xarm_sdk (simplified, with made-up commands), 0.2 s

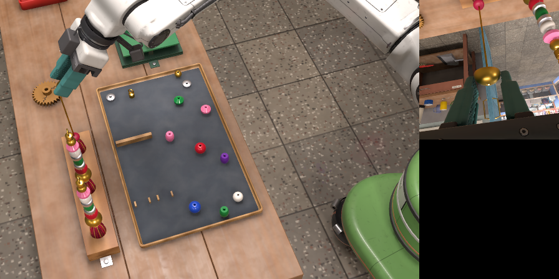R 921 -387 259, 63 -10 -77, 17 99 1, 33. Base. Camera 996 369 1095, -26 -50 -83, -89 46 0
arm.set_servo_cartesian([920.6, -387.1, 259.0, 179.4, 39.8, 170.0])
arm.set_gripper_position(300)
base.move(0.0, 0.0, 0.0)

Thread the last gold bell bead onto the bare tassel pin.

arm.set_servo_cartesian([933.3, -390.3, 257.7, 179.8, 39.9, 170.1])
arm.set_gripper_position(272)
base.move(-0.1, 0.0, 0.0)
